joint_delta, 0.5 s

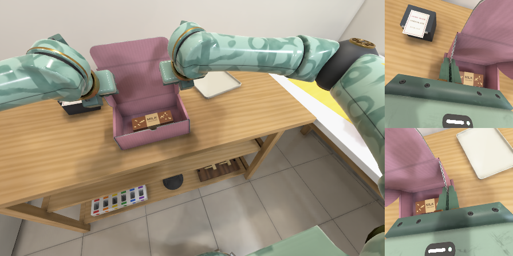R joints 100 32 -83 111 78 -102 108, 615 -107 173, 69 2 -73, 3 -100 0, 3. L joints 104 33 -89 111 78 -99 110, 616 111 174, 70 0 -72, -1 -100 0, 3. Torso joints 218. Base. Camera 193 -22 465, 60 -19 -78, -30 -96 0

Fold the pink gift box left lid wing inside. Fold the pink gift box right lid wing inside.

R422489408621237379767501 L430479395614245356790501 T501 B500500500
